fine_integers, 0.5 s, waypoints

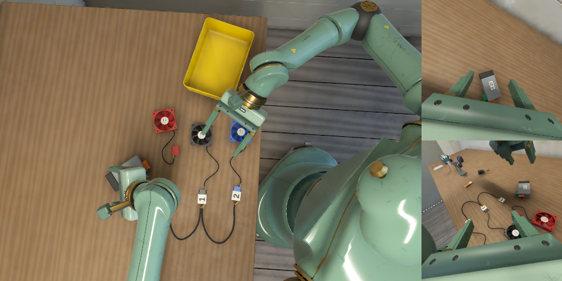R 433 72 131, -6 86 -50, 100 7 0, 83. L 561 322 135, 54 31 -78, 66 -73 17, 77. Camera 402 140 1041, 6 -6 -100, -77 -63 -1
43346,7222,13133,-15194,-16284,-8723,8300,56120,32197,13546,-26669,-11205,-10001,7700

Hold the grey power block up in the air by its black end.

43369,7214,13181,-15190,-16283,-8730,8300,57635,29357,10705,-23461,-16324,-5660,7700
